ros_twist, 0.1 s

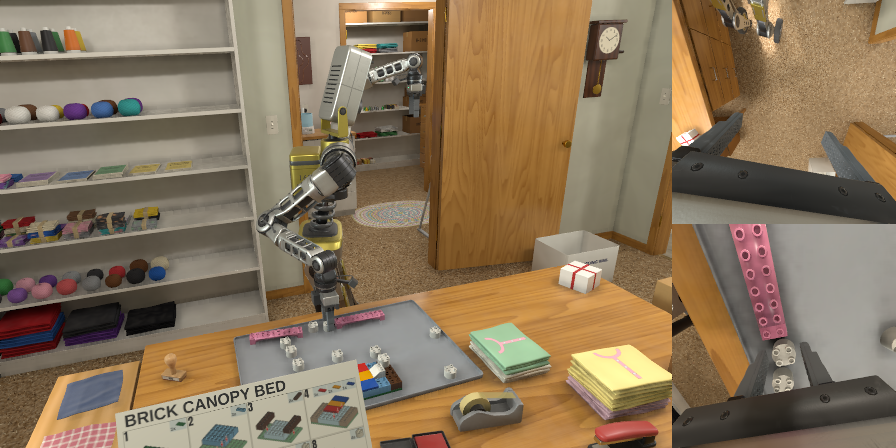R -4 -427 30, 0 0 -100, 29 -96 0, 44. L 385 337 568, 0 0 -100, 0 100 0, 110. Base. Camera 48 -1600 795, -1 94 -35, 100 -1 -4

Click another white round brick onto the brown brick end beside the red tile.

right_twist: {linear: {x: 0.000, y: 0.000, z: -0.008}, angular: {x: 0.00, y: 0.00, z: 0.00}}
right_gripper: {position: 0.044}
left_twist: {linear: {x: 0.000, y: 0.000, z: 0.000}, angular: {x: 0.00, y: 0.00, z: 0.00}}
left_gripper: {position: 0.110}
cmd_vel: {linear: {x: 0.000, y: 0.000}, angular: {z: 0.00}}
